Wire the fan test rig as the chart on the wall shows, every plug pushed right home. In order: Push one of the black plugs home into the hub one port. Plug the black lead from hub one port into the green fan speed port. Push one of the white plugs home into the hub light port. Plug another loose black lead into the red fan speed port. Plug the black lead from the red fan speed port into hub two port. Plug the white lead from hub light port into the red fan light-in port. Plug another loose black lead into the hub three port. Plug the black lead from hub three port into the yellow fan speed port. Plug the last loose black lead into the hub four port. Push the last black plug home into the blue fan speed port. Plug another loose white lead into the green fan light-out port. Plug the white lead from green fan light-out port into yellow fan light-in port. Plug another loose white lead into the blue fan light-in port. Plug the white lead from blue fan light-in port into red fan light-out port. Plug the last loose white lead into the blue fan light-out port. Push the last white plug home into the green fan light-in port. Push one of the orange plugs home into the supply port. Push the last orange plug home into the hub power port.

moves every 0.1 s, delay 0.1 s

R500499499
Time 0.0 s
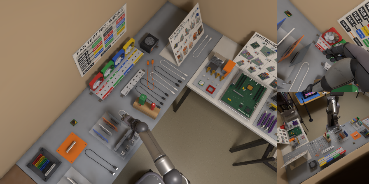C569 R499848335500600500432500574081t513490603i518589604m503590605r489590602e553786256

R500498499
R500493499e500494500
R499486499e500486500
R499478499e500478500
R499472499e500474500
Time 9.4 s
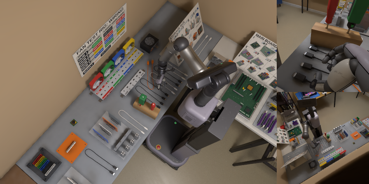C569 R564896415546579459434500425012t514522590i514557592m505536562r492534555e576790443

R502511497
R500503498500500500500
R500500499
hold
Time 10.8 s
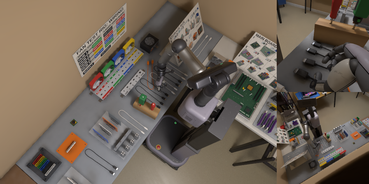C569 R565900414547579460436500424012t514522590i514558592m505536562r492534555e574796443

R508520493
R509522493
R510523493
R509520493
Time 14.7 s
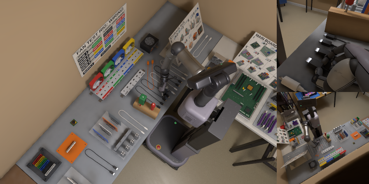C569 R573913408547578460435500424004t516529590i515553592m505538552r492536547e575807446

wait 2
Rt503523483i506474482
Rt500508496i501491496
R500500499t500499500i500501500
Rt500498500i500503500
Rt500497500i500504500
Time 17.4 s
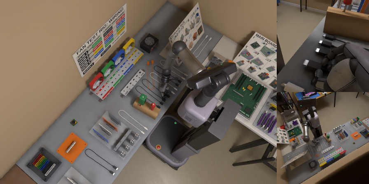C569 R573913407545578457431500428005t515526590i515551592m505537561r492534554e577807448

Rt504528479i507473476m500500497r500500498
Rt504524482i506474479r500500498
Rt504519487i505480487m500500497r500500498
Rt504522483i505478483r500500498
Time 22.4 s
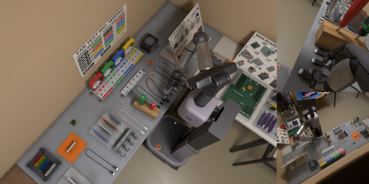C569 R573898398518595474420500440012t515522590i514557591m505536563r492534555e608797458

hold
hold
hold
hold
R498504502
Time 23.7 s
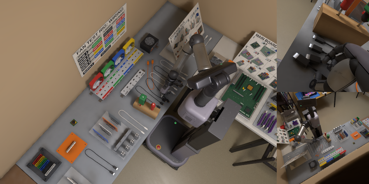C569 R569909404518595475419500441012t515522590i514557591m505536563r492534555e604804459

R498511485
R504506482
R513504480i499504503
R518504482i499505505
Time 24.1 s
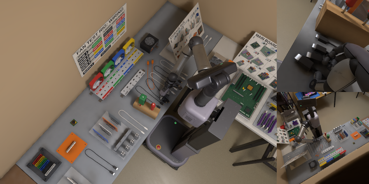C569 R569912400517595475419499442010t515522590i515553588m505536563r492534555e605811459

R520504484i499506505
R517504487i499506506
R514505491i498506506
R509505494i498506506
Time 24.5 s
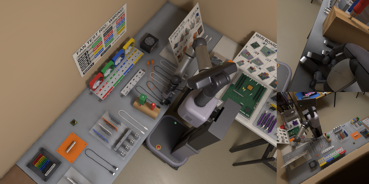C569 R573912395517595474419499442012t515522590i515556589m505536563r492534555e612815460

R505505498501500499500i498507506
Ri498507507
Ri498508507
Ri498508507
Ri498509507
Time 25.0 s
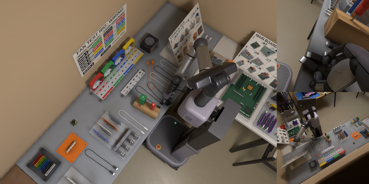C569 R574912394517595474419499442011t515522590i515555590m505536563r492534555e615816460

R502504499501500499500
R501500499501500500500i498510507
R500496499
R500493498i498510506
R499492498t500505500i500495501
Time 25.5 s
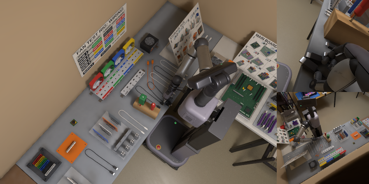C569 R574911395516595474419498442012t515522590i514557593m505536563r492534555e616816460

R499494498500500499500i501490497
Ri501499496
Ri500505497
Ri500498499
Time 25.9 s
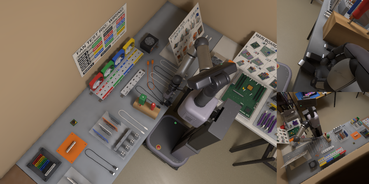C569 R574909394517595475419499442006t515526590i515553593m505536563r492534555e615814460

hold
Rt500502500i501494500
Ri501494499
Rt500502500i501495500
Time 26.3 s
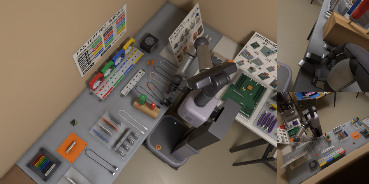C569 R574909394517595474419499442005t514527590i515553592m505536563r492534555e615814460

hold
Rt500502500i500498500
Rt500501500
Rt500501499i500497498m500500499
Rt500502500i500499500m499500500
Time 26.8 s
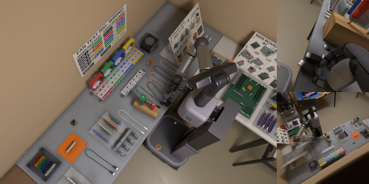C569 R574909394517595474419499442000t515530590i516547592m505536562r492534555e615814460

R501500498t500502499i500498499m500500499
R504500496501501499500t501505498i501496498m500500498r500500498
R507501494501502499500t500501500i500501500m500501500r500500501
R509502492m500500501r500500501
R508504493
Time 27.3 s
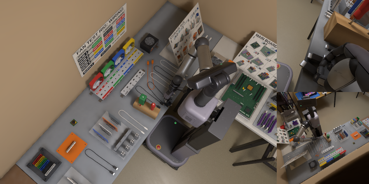C569 R575909393517595475418500443000t515533589i516544590m505536561r492534554e617815460

R506505495m500500501
R502506497
R500506499
hold
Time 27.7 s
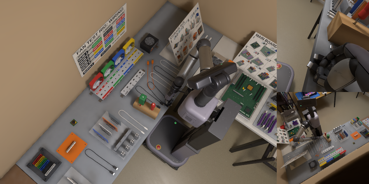C569 R578911392517595475418500443000t515533590i516547591m505536562r492534556e620818460

hold
R500502500
Rt499499501
Rt499499502i499501501
Rt499498502
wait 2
Ri499501501
hold
Rt499497503i499501502
hold
R499502501
R498502502
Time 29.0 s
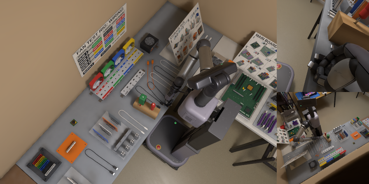C569 R578911391517595475418500443000t515533590i516546592m505537563r492534556e620819460

R496502504500499500500t499496502
R494502507500498500500
R492502511500497499500i499502501
R489502515500496499500
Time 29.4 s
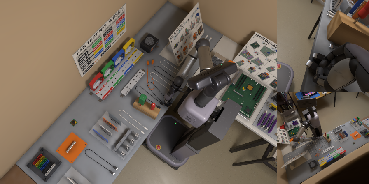C569 R577911393517595474418499442000t515532591i515546592m505537563r492534556e618818460

R487502520501495500500
R485502523501495500500
R484500525500494500500t500501499i500500499
R484500526500494500500t500502499i500499499
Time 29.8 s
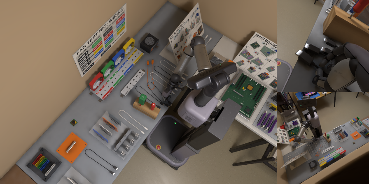C569 R573912399519595476422500438001t514529592i515548593m505537563r492534556e608811460

R484499527500494500500e464477487
R485499527501495500500t500502499e467480486
R487499525501495500500e474484488
R489500521501496500500
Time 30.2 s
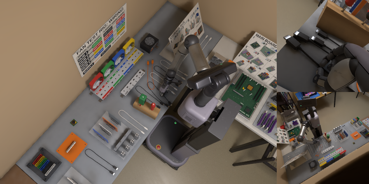C569 R568912409520595477426500433000t514531591i515547592m505537563r492534556e596803456

R492500516500497500500
R494500512500498500500
R496499507
hold
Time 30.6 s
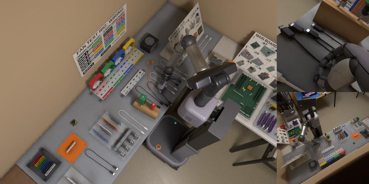C569 R566912415521595478428500430000t514532591i515547592m505537563r492534556e591801454

hold
hold
R503495493t500496500i499504500
R507490486500501500500
R512489475500504500500t500495500i499505500
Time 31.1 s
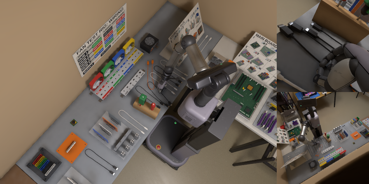C569 R565911415521595478429500430000t514531591i515548592m505537563r492534556e590800454

R516491467500507499500
R519495463500509499500
R519498463500510499500
R515506471500508500500
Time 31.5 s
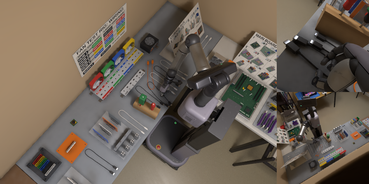C569 R569909407520595477425500434005t514527590i515552592m505537563r492534556e599801457

R510513480500505500500
R505515490
R501514495
hold
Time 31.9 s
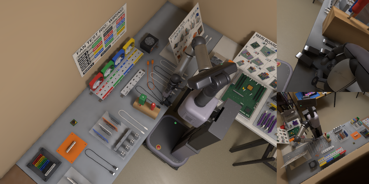C569 R574912397519595475420500440006t514526590i515553592m505537563r492534556e610812460

R500504499
hold
hold
Rt501506500i501495500
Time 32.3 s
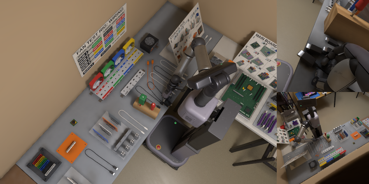C569 R574914397519595475420500441006t514527590i515553592m505537563r492534556e610814460

hold
Rt500505500i500495500
Ri500495500
Rt499502500i500495500
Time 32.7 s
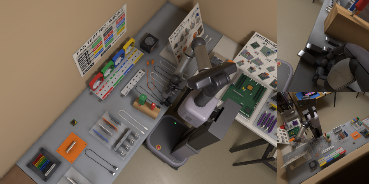C569 R574914397519595475420500441000t515532590i515548592m505537563r492534556e610815460

Ri501495500
Rt500503500i501495499
Rt500504500i501495499
Rt500501499i500497499
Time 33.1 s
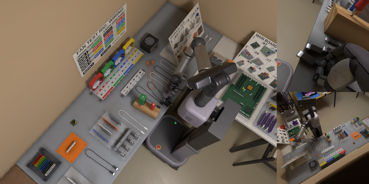C569 R573914397518595475420500441000t515532591i516545592m505537563r492534556e610814460

Rt500506497i501493496m500500498r500500498
Rt501510494i502489493m500500497
Rt501512493i502488492r500500497
Rm500500497
